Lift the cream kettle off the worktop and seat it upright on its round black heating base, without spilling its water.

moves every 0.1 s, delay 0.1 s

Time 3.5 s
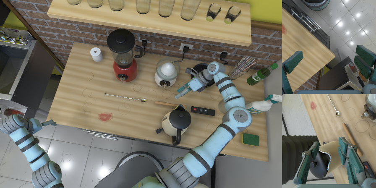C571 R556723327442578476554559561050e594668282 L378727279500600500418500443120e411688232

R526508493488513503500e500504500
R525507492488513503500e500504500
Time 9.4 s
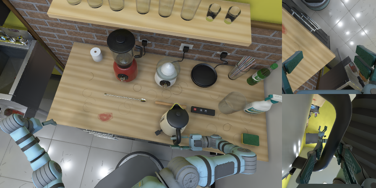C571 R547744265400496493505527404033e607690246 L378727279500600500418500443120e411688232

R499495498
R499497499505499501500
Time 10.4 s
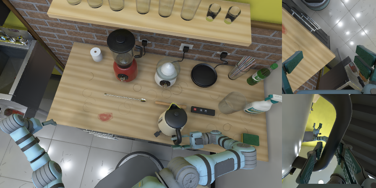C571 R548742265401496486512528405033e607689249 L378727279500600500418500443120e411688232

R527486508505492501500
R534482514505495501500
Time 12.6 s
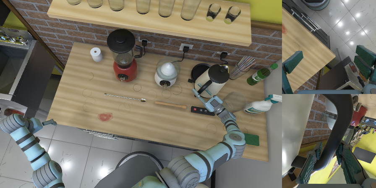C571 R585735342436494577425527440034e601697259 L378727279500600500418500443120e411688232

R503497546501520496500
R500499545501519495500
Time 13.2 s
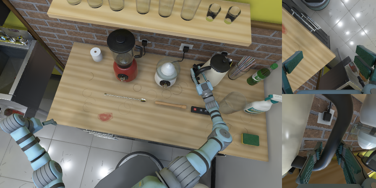C571 R585738374475493597406527478034e587710269 L378727279500600500418500443120e411688232

R493500521500509495500
R494499513500506495500
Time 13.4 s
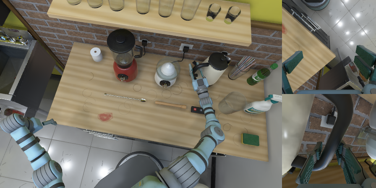C571 R583739380483494598405527485034e582713272 L378727280500600500418500443120e411688232

R497497506500504495500
R498496501
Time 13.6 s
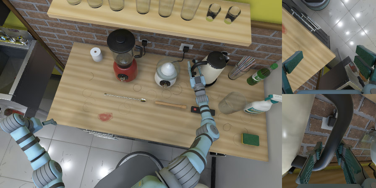C571 R583740383487494599404527489034e580714273 L378727280500600500418500443120e411688232

hold
hold
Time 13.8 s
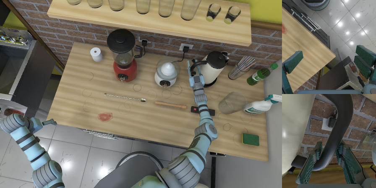C571 R583740383488494599404527490034e580714273 L378727279500600500418500443120e411688232

R499495498500500493500
R499495499500500492500
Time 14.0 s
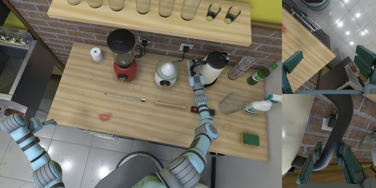C571 R583740383488494599404526490034e580714273 L378727279500600500418500443120e411688232

R499495499500499492500
hold
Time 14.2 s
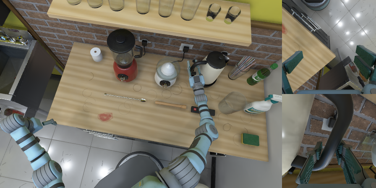C571 R583740383488495599405529490034e580713273 L378727279500600500418500443120e411688232

R499495498500500494500
hold
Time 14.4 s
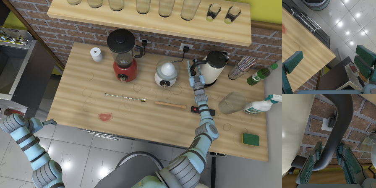C571 R583740383487496599405530489034e580713273 L378727279500600500418500443120e411688232

hold
hold
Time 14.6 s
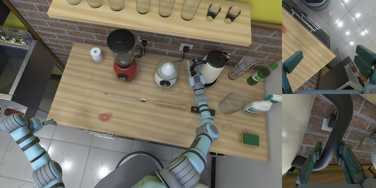C571 R583740383487496599405530489034e581713273 L378727279500600500418500443120e411688232

R499496498501500494500
hold
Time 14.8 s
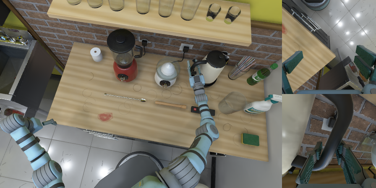C571 R583740383487496599405530489034e581713273 L378727279500600500418500443120e411688232

R500499499
R500502500500500495500
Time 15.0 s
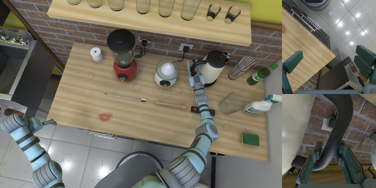C571 R583740383487496599405531489034e581713273 L378727279500600500418500443120e411688232

R500504500
R499506499
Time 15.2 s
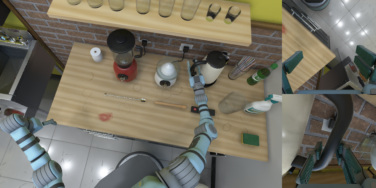C571 R583741383487496599405530489034e578714275 L378727279500600500418500443120e411688232

R499505498
R499503499
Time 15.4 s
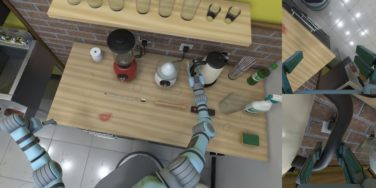C571 R583744383487496599405531489034e576715276 L378727279500600500418500443120e411688232

R499500499
R499499498
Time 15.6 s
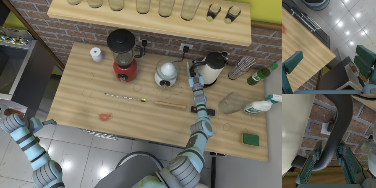C571 R583745384487496599406531489034e575715277 L378727279500600500418500443120e411688232

hold
hold
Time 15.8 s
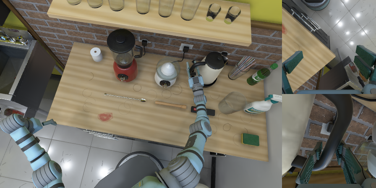C571 R583745383487496599406531489034e574715278 L378727279500600500418500443120e411688232

hold
R499497499500500495500
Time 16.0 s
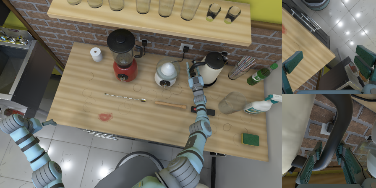C571 R583745383487496599406531489034e574715278 L378727279500600500418500443120e411688232

hold
hold
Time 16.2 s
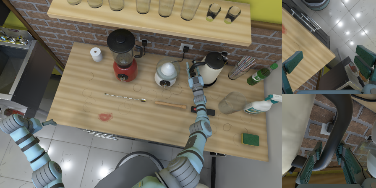C571 R583745383487496599406532489034e575715277 L378727279500600500418500443120e411688232

hold
hold
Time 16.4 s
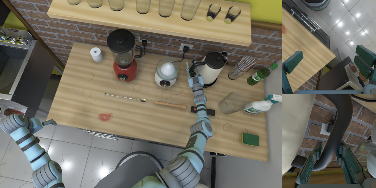C571 R583745383487497599406532489034e575715277 L378727279500600500418500443120e411688232

R499496498
hold
